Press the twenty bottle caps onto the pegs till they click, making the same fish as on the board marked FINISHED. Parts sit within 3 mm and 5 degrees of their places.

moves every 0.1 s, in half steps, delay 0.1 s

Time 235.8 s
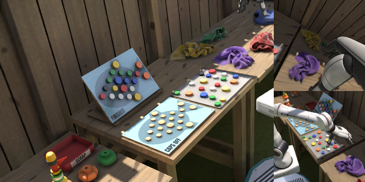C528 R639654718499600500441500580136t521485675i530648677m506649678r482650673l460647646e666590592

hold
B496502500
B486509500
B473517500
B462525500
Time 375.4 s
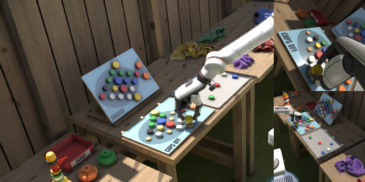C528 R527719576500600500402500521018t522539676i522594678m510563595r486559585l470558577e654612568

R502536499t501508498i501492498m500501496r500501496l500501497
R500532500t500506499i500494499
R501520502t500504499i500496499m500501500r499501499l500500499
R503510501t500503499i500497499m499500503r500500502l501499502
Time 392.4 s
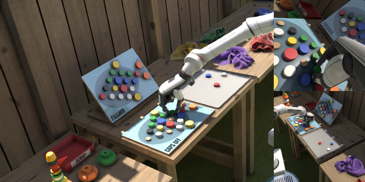C528 R510727606500600500402500520012t522544676i522590677m509564589r485561579l469559572e633619578

Rt502509498i501492499
Rt500503499i500497499
R502498499t500499500i500501500
hold
Rt500498500i500502500
R503494501t500498500i500502500
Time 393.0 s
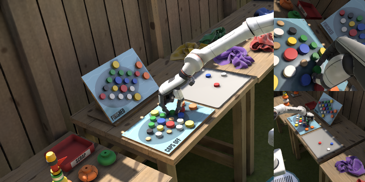C528 R510727606500600500402500520014t522542676i522592677m509564589r485561579l469559572e633619578

R503480501t500497500i500502500
R506464506500502500500t500496500i500502500m500499503r500499502l500499502
R520466525500510500500m500499508
R536478553500518500500i500502500m500499508r501497508l500497507
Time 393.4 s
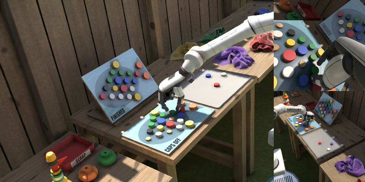C528 R510722607500600500402500521019t522539676i522594677m509564590r485560580l469559573e634618577

R550488575500524500500t500499500r501498505l500498504
R559488583500526500500m500497506r500496506l501498508
R562490588500528500500i499500500m499498506r500497505
R562492591502530499500m499500507l502499506
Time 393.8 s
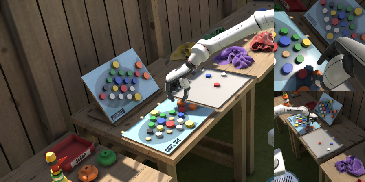C528 R521719623499600499408500539020t521537676i522596677m509561599r486556587l469556580e641616578

R563494593502530499500m500500503r500500503
R564496592502530499500m500501503r500501502
R562496591502530499500r500501502
R562498591503530498500r500501502
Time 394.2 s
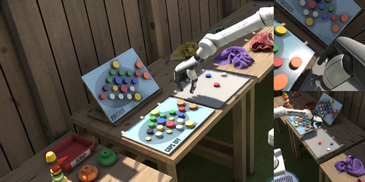C528 R534719642499600499419499558020t521537676i521596678m509561604r486556592l470555584e646614580

R562500591502530496500
R564502592502530499500
R563502593502530499500
R562504591502530499500
